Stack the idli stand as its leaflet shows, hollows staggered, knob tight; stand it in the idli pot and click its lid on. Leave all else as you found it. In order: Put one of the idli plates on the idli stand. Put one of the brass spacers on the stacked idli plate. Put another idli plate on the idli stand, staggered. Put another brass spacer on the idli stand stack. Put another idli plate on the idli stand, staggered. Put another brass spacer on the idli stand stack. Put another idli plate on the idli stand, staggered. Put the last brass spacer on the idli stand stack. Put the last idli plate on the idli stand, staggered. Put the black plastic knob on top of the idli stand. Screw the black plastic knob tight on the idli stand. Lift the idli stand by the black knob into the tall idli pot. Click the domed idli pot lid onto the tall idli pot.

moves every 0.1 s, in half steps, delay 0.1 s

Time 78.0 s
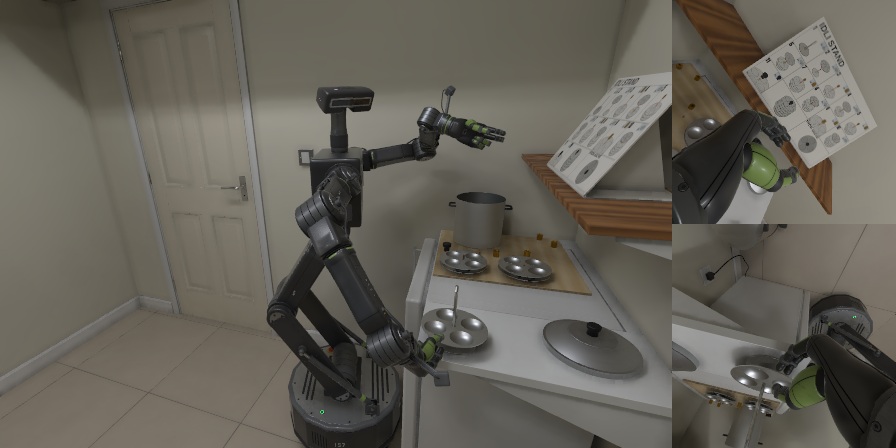C519 R556632410571503571491599505018t515531624i523563625m506565625r490541564l478539557e490556424 L616523508527511404410468471038t515480624i524426625m506426626r490460567l479461560e591547611

R513498480
Rr500500501l500500502
hold
Rl500500501
hold
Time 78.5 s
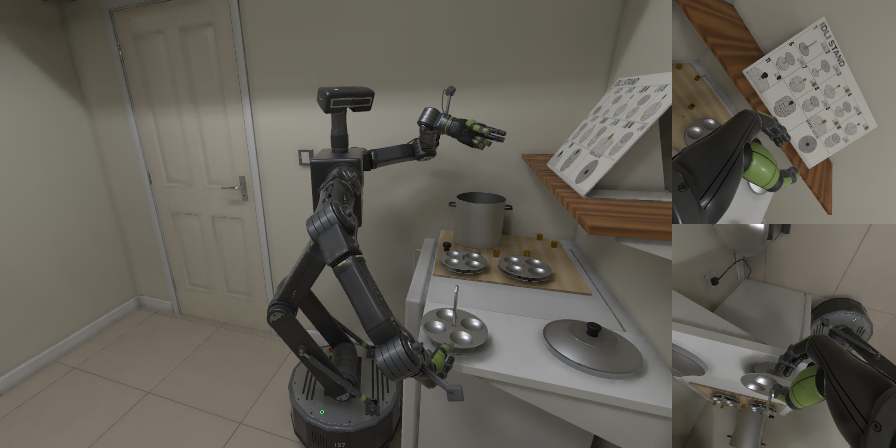C519 R559632404571503571491599505017t515531624i524562625m506563626r490540566l478539559e495561424 L616523508527511404410468471038t515480624i524426625m506426626r490460567l479461560e591547611

B500499495
B501497487
B502495477
B502493468
B502491460
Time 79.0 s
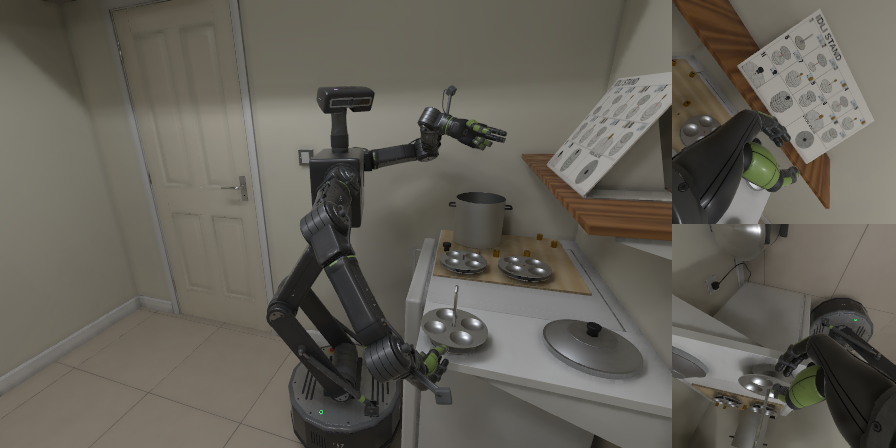C519 R555632402573503569491599505017t515531624i524562625m506563626r490540566l478539559e490561423 L615523504525511404409467473038t515480624i524426625m506426626r490460567l479461560e593547606

B502489451
B502487444
B502485437
B503484432
B503483427
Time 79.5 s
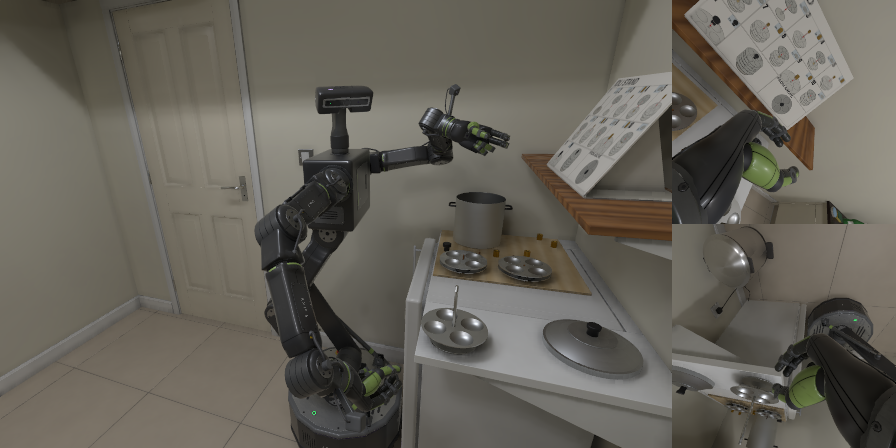C519 R526632388584503555492599507017t515531624i524562625m506563626r490540566l478539559e464561420 L604523478507511401406468490038t515480624i524426625m506426626r490460567l479461560e600547580

B503483424
B503482421
B503482419
B503482419
B503482420
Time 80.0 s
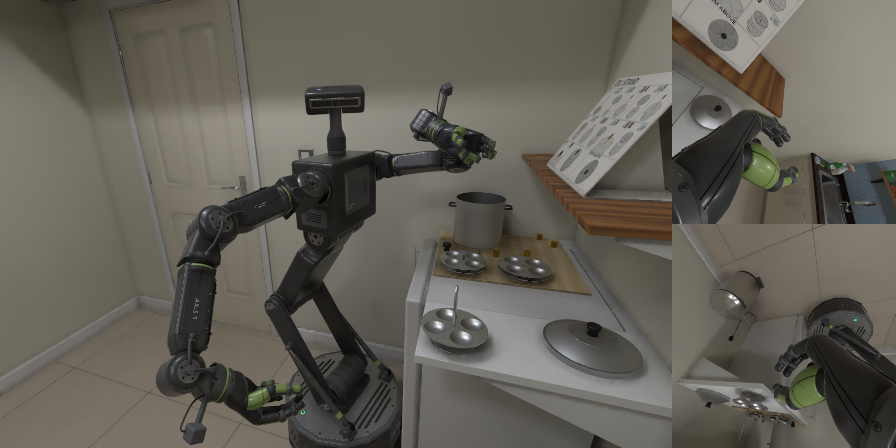C519 R471632377597503525495599509017t515531624i524562625m506563626r490540566l478539559e425560426 L573523438476511404408468520038t515480624i524426625m506426626r490460567l479461560e602547540

B503482422
B503482425
B503484429
B503485433
B503486441
